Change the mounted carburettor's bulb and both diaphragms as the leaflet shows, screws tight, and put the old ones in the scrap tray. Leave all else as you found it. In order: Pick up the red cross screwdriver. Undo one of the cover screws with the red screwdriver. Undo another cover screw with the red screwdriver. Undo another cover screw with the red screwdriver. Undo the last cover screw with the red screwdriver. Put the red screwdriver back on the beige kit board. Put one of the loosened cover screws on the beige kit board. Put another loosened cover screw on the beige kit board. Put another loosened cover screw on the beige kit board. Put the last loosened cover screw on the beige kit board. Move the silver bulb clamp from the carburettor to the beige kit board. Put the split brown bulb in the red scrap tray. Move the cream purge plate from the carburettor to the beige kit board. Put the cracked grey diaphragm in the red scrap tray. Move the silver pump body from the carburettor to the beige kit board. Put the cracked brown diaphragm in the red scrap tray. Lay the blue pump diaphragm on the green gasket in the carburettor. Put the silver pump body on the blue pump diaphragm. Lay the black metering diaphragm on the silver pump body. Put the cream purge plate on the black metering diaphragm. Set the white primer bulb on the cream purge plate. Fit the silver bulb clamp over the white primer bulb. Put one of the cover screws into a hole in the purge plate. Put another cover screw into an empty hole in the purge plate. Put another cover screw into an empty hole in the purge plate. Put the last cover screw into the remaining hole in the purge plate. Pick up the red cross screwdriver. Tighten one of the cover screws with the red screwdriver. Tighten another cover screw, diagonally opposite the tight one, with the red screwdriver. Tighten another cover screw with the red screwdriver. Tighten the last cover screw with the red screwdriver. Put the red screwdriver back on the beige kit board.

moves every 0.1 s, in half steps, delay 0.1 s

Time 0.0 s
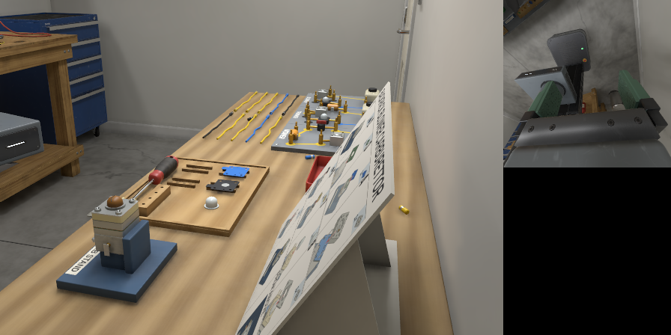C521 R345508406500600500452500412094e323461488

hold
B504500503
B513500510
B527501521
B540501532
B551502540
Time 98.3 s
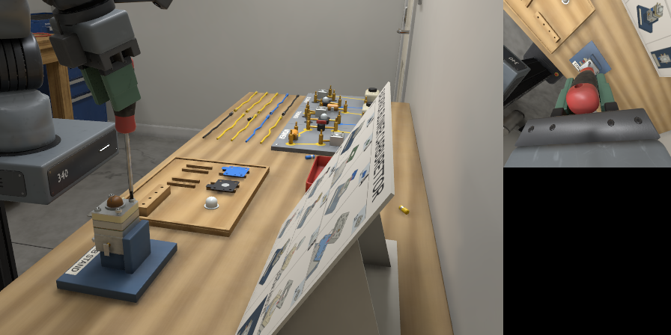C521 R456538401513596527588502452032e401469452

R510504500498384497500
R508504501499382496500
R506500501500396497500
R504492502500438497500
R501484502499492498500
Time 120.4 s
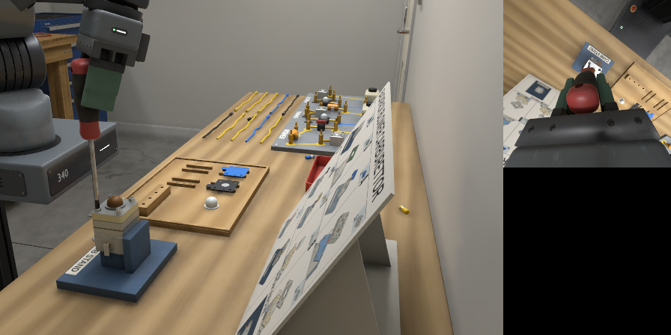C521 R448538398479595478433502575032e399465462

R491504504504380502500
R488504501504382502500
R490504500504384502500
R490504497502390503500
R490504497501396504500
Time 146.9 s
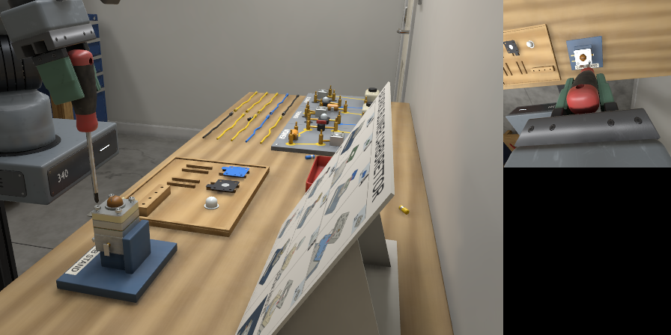C521 R445535397528596490464501407032e387462469

R505500507500608500500
R506500505500606500500
R508500504500606500500
R508498501500606500500
R507500500500610500500
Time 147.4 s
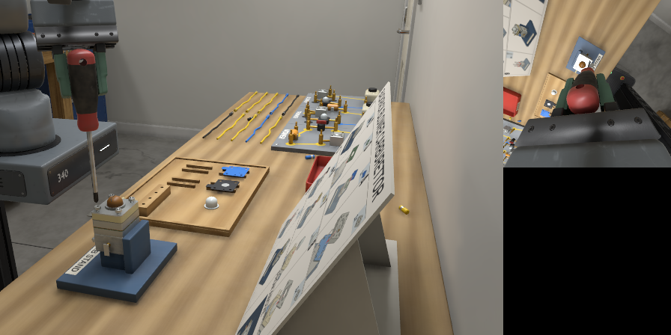C521 R447535398507596472403500476032e388462471

R509500499500614500500
R509500499500620500500
R509500496499620498500
R505500494499622498500
R504500492500624500500
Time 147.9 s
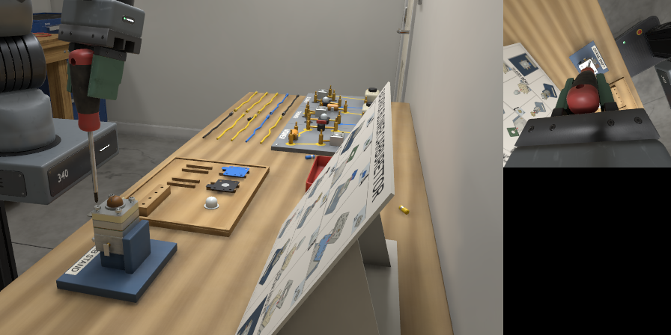C521 R449535397479596480432501573032e399465462

R503502493500610500500
R502504496498574501500
R500506500498540501500
R500512500
R500514500500492500500
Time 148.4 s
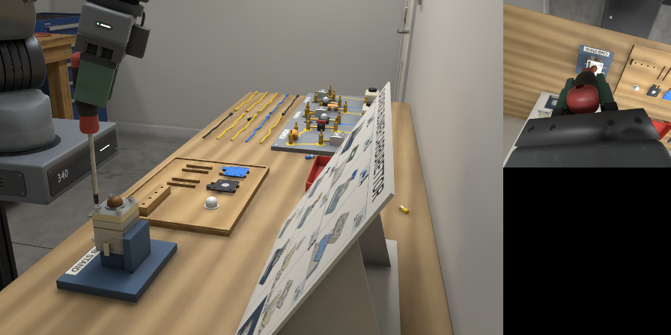C521 R449537396471596495485501599032e404469456

R498508501500464500500
R498504504500452500500
R498504501502468499500
R500504500
hold
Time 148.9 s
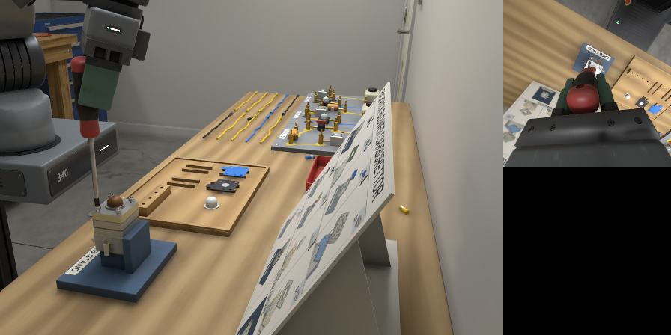C521 R449538397474596488461501592032e402467458

hold
R496504505500454500500
R494504509500410500500
R491504509500392500500
R491504504501390502500
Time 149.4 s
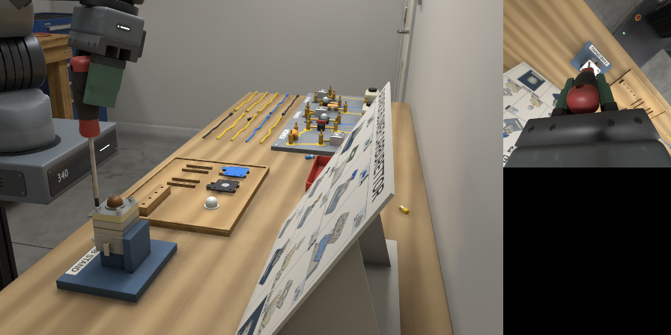C521 R448538398484596475421502562032e397464464

R491504501504390502500
R490504500502392503500
R492504499502392503500
R490504497500394503500
R492504496500396503500
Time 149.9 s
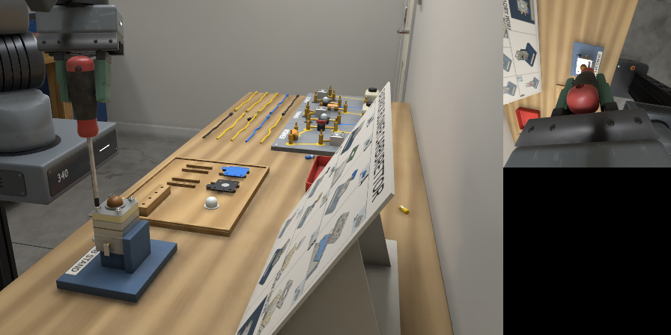C521 R446537398511595472405502468032e387461471

R493504493500398503500
R494504492501398502500
R496504491500396503500
R499504491500396503500
R500504490500390503500
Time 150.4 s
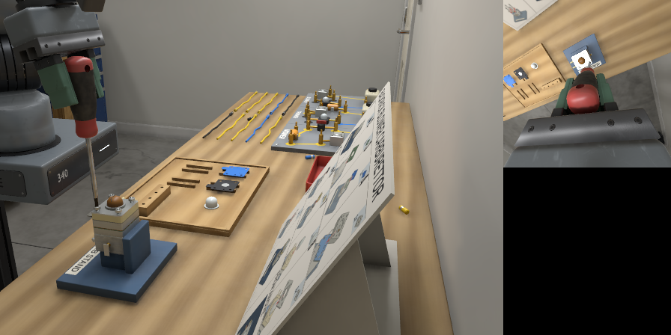C521 R445537396529595492469501405032e387462467

R502504489498390501500
R503504490498390501500
R504504492498390501500
R504502495499388498500
R503502498499416498500
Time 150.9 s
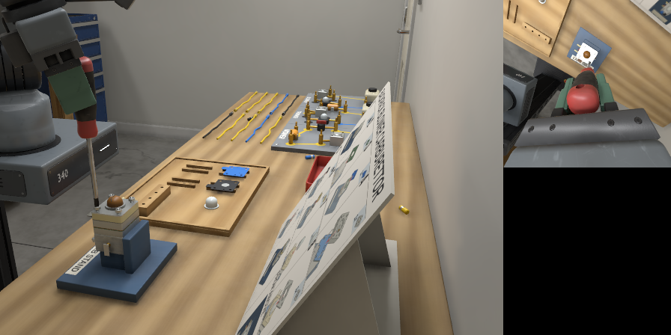C521 R445537394522596519563501423032e393466455

R502502499500460500500
hold
R500502500500500500500
hold
hold
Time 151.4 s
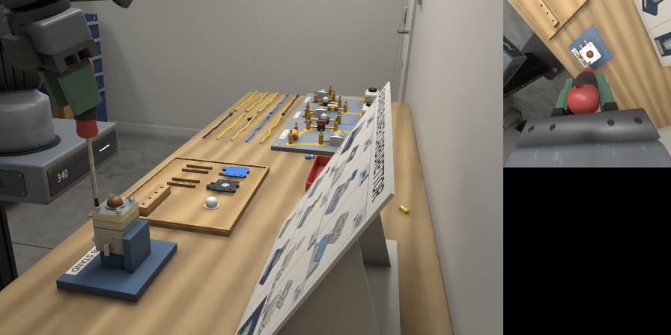C521 R445537394519596523576500435032e395467453

R500496500
R500488500
R500478500
R500472500
R499474516500494500500
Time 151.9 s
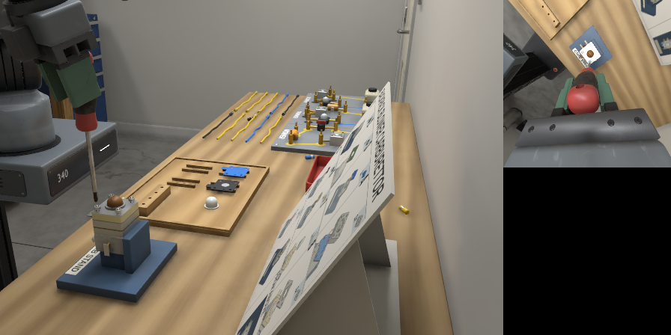C521 R445534394519596523576500435032e394467454

R499476540500486500500
R498484570496478501500
R500494593491472504500
R504508617477472509500
R511522634460476516500
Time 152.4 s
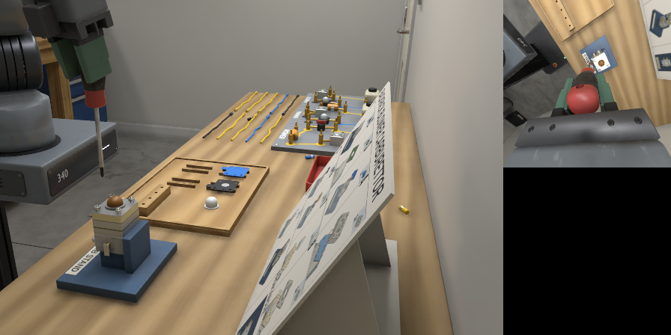C521 R445531414512598517587498451032e388462469

R515536639446484521500
R517548632442488521500
R518560627440490523500
R519572624438492524500
R516580621438492524500
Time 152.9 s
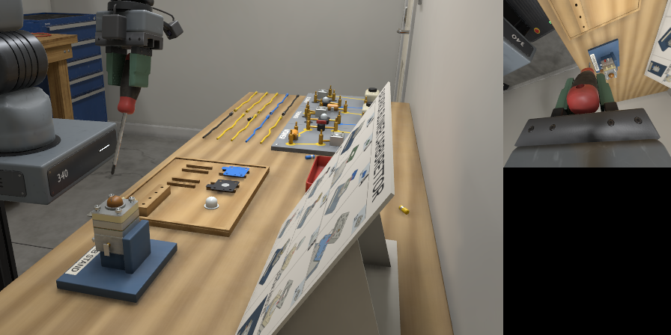C521 R449545449493593465593493464032e379460481

R515592614437492525500
R512600611435494526500
R511604600436494528500
R507604586439496528500
R501594563451498525500
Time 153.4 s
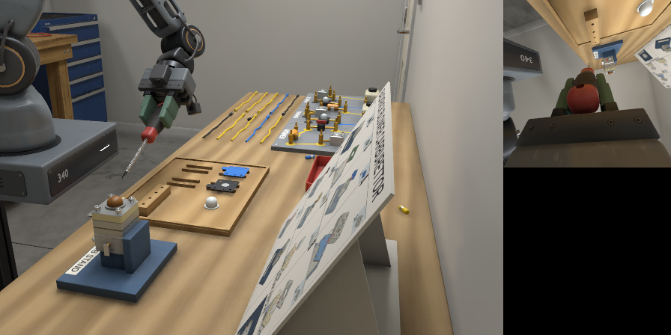C521 R451570476480555419596496473032e418473497

R499580544464500518500
R498564526478500511500
R499552513487500506500
R499542506493500505500
R498538501
